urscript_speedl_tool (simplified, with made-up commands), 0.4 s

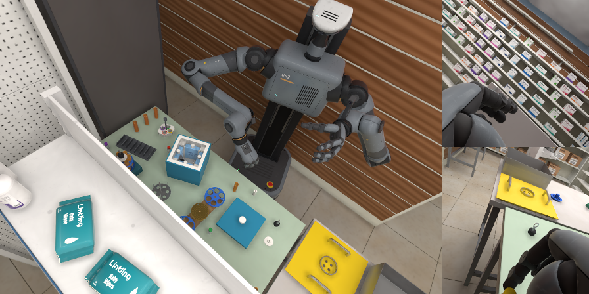R 244 938 574, 18 98 10, 50 0 -87, 3, tips 16 32 124, 24 58 125, 6 44 66, -13 42 59. L 346 569 448, -100 1 -10, -9 21 97, 96, tips 17 13 122, 29 -106 123, 6 -107 125, -18 -107 121. Camera 1049, 10 82 56, 99 -12 0

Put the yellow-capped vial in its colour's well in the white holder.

right: speedl(in_tool([-0.017, -0.186, 0.005, 0.16, 0.01, -0.70]), a=5)
right: rq_move(255)
right: set_thumb([0.000, 0.000, 0.000])
right: set_index([0.000, 0.000, 0.000])
right: set_middle([0.000, 0.000, 0.000])
right: set_ring([0.000, 0.000, 0.000])
left: speedl(in_tool([0.000, 0.000, 0.000, 0.00, 0.00, 0.00]), a=5)
left: rq_move(0)
left: set_thumb([0.000, 0.000, 0.000])
left: set_index([0.000, 0.000, 0.000])
left: set_middle([0.000, 0.000, 0.000])
left: set_ring([0.000, 0.000, 0.000])
